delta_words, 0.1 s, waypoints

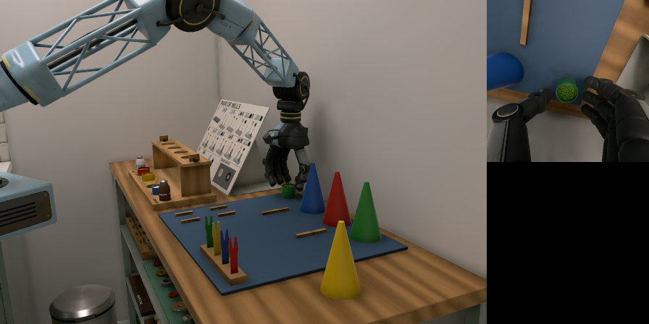R 123 351 1292, -3 100 3, -61 -4 79, 56, tips 0 -41 176, 30 38 178, 0 38 178, -30 39 178. Base. Camera 411, -1 22 98, 100 4 0

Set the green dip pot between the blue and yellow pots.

R down 11 near 1 tipaway 0 open 1t500500500i500500500m500500500r500500500 B500500500
